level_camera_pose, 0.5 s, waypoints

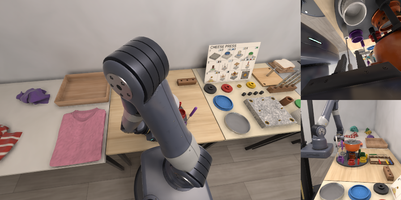R 81 623 240, 76 64 9, -12 0 99, 30. Base. Head -7 54. Camera 764, 0 81 58, 100 0 0
R520656310576564509488500599030 B500500500 E500500

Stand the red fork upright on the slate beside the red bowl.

R505651317564577507488502599030
